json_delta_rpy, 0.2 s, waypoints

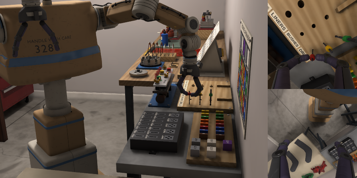R 279 -153 1175, 0 0 -100, 0 100 0, 126, tips 0 -74 146, 0 74 147. L 391 457 898, 0 0 -100, 98 21 0, 13, tips 0 15 130, 0 -15 131. Base. Camera 1426 -536 1403, -79 53 -31, 57 82 -3

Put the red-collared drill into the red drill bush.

{"right": {"position": {"x": 0.0, "y": -0.2, "z": -0.1}, "rotation": {"roll": 0.1, "pitch": 0.0, "yaw": 0.1}, "thumb": {"thumb_x": 0.0, "thumb_y": 0.1, "thumb_z": 0.0}, "index": {"index_x": 0.0, "index_y": -0.1, "index_z": 0.0}}, "left": {"position": {"x": 0.2, "y": 0.0, "z": 0.2}, "rotation": {"roll": 0.1, "pitch": 0.0, "yaw": 0.0}, "grip": 0.05, "thumb": {"thumb_x": 0.0, "thumb_y": -3.0, "thumb_z": 0.0}, "index": {"index_x": 0.0, "index_y": 5.0, "index_z": 0.0}}}
